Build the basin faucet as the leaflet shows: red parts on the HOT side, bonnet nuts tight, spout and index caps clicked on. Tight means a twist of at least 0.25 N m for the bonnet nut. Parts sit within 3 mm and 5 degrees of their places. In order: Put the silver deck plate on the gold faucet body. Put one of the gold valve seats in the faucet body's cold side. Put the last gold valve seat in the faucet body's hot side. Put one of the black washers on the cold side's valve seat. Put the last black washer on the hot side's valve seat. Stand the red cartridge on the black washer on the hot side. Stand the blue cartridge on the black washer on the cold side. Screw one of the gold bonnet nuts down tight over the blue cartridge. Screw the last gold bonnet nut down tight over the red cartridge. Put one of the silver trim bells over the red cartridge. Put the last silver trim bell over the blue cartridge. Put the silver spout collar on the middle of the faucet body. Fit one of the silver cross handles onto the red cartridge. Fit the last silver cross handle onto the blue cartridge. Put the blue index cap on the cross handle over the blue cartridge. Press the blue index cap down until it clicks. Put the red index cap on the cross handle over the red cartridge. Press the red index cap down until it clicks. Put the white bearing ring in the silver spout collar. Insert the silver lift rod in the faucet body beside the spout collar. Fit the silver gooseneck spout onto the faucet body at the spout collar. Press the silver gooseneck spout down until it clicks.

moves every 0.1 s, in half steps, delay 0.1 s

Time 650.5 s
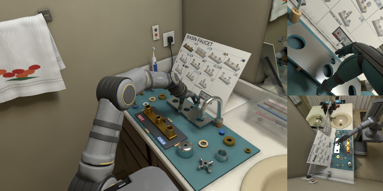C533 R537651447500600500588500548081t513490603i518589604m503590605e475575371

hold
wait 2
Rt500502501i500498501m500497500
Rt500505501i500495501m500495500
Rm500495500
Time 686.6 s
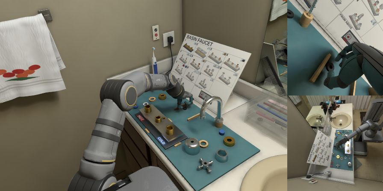C533 R535656454500600500587500549017t514519591i514560592m505537562e475580377

hold
R498504501
hold
hold
hold
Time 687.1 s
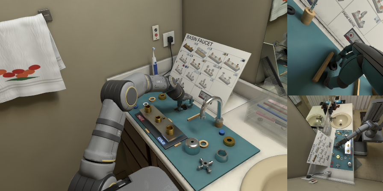C533 R535658454500600500587500549017t514519591i514560592m505537562e475581377

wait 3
Rt501505500i501495500
hold
Ri500495500
Ri500495500
Rt500501500i500495500
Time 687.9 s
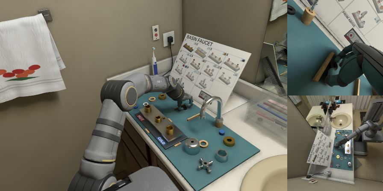C533 R535658454500600500587500549010t515523591i515555592m505537562e475581378

Rt500502500i501495500
Rt500499499i500499499
Rm500500498
R497500499t500501499i500498499
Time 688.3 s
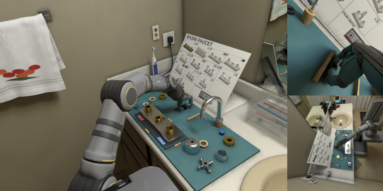C533 R535658454500600500587500549009t514523591i515552592m505537562e475581377

R497496499m500500498
R496484493t500502500m500500498
R490466481500498500500
R478452455500494500500
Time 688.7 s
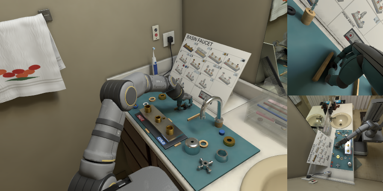C533 R534657454500600500587500549008t515524591i515552592m505537560e474581377

R463444422500488500500
R449446396500484500500
R441452377500482500500
R438456370500482500500
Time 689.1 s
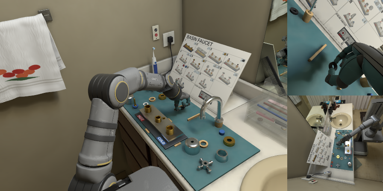C533 R528648440500600501584499555008t515524591i515552592m505537559e469567364

R436460367498480501500
R434462367498480501500
R435464369498482501500
R442478383498486501500
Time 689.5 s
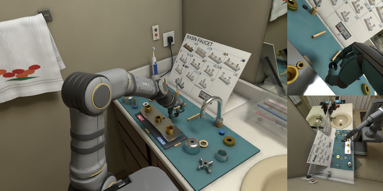C533 R520643423500600501578499562008t515524591i515552592m505537559e464560349

R455498406498490501500
R469510437498492501500
R482512466
R492506486498498501500
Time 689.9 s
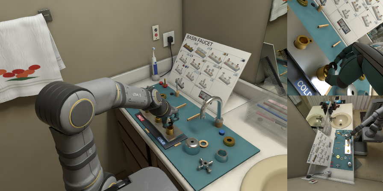C533 R513642408500600501574499567008t515524591i515552592m505537559e458556332

hold
hold
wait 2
R498502501498500501500
R499504503497500504500
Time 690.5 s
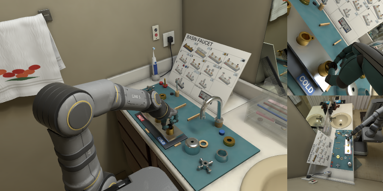C533 R512642407500600500574500567008t515524591i515552592m505537559e458556331

R499506503
R501508502
hold
hold
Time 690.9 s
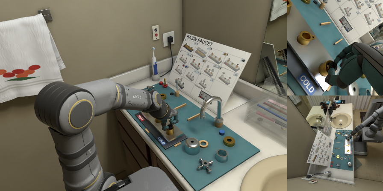C533 R512643407498600499574502567008t515524591i515552592m505537559e458556331

hold
hold
Ri500499500
Rt500501500
Rt500499500i500501500
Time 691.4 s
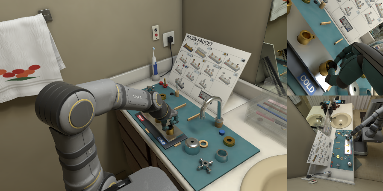C533 R512644407498600499574502567008t515524591i515552592m505537559e458556332

Rt500498500
Rt500497500i500502500
Rt500497500i500503500
Ri499505500m500500501
